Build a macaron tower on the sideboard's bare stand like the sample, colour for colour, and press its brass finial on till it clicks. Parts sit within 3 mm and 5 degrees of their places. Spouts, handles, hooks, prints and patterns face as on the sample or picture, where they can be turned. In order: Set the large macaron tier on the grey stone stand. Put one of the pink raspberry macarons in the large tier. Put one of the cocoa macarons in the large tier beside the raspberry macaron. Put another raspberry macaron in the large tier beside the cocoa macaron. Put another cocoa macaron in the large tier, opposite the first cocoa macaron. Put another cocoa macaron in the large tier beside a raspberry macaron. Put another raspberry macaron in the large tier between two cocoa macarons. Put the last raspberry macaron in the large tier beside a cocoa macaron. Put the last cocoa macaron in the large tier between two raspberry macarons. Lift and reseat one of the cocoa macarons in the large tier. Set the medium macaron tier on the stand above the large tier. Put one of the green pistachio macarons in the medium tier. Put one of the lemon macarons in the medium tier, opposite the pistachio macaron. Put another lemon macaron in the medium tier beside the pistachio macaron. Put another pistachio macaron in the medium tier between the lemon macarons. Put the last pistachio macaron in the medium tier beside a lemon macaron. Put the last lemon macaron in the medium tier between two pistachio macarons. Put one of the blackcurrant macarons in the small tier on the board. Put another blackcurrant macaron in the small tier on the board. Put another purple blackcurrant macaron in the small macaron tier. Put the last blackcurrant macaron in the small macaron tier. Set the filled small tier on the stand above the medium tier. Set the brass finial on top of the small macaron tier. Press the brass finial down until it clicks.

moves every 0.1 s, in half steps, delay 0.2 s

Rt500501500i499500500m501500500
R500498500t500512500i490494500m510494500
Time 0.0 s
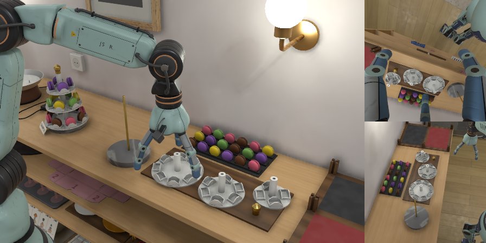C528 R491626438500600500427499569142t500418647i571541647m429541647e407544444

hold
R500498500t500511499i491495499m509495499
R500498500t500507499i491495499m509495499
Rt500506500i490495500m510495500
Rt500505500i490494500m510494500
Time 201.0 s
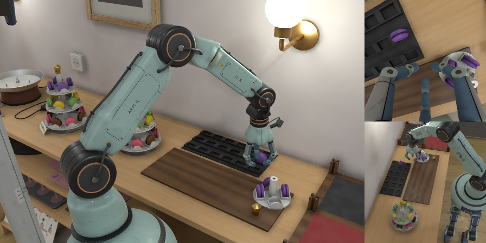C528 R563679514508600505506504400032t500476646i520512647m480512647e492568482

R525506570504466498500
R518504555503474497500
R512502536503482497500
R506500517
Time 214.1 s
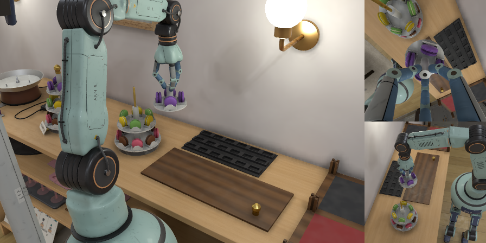C528 R485623549501600500598499480017t500483646i514508647m485508647e442546474

R417466559
R415474560
R423488557
R434498547
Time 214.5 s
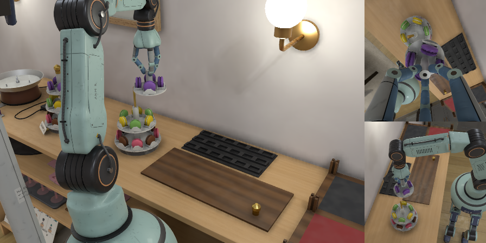C528 R466614562501600500598499481017t500483646i514508647m485508647e439548478

R450504536501498502500
R469504523
R485502511
hold
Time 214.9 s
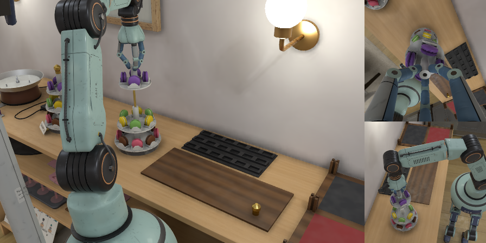C528 R453614571500600500598500481017t500483646i514508647m485508647e436551485

hold
R500500500
Ri488496495
hold
R500504500
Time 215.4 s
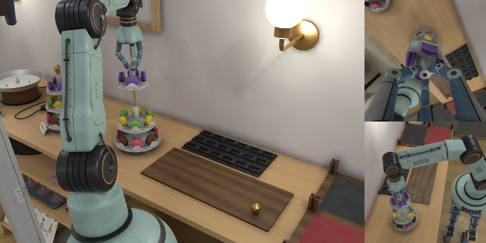C528 R452615572500600500598500481017t500483646i514508647m485508647e436552486

R500506500497500499500
R501508502
R501508502497498499500
R502510499
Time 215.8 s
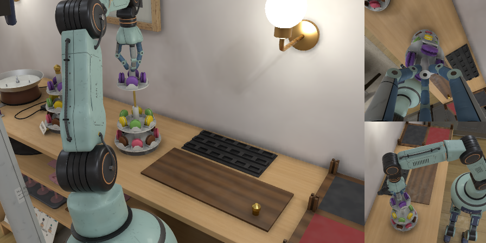C528 R452615572500600499598500482017t500483646i514509647m485508647e436552487

R500508500
R500508500
R500508500
R500508500
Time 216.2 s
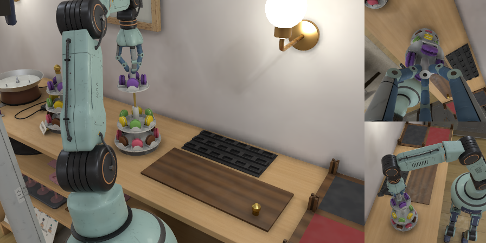C528 R452618572501600498598499482017t500483646i514509647m485508647e436553488

R500504500
hold
hold
R500508500
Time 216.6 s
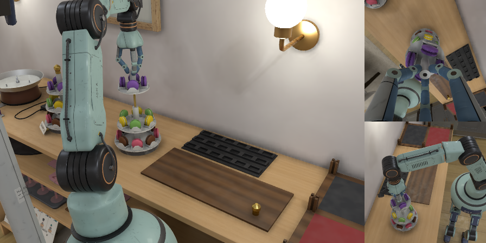C528 R452619572501600498598499482017t500483646i514509647m485508647e436553488

R500520500
R500536500
R500550500502498499500
R499558498
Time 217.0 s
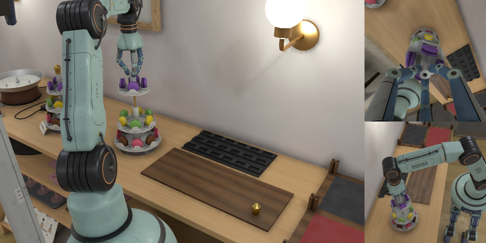C528 R452622572501600498598499482017t500483646i514509647m485508647e436553488

R499556498
R500544500
R500530500
R500518500i489494494m512495494
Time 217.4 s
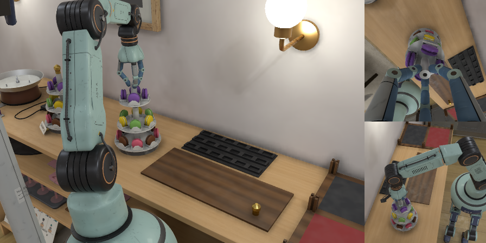C528 R452634572501600499599499483017t500483646i514509647m485508647e436553489

R500510500
R500504500
hold
hold
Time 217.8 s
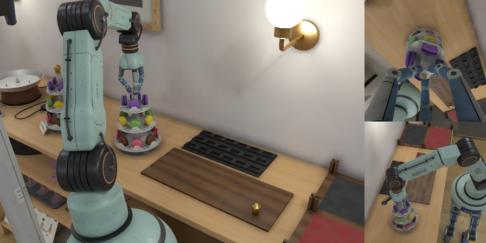C528 R452639572501600499599499483017t500483646i514508647m485508647e436554490

Rt500505498i492496496m509497496
Rt500502499i497499499m503499499
Rt500499500i501501500m499500500
Rt500497500i503502500m497501500
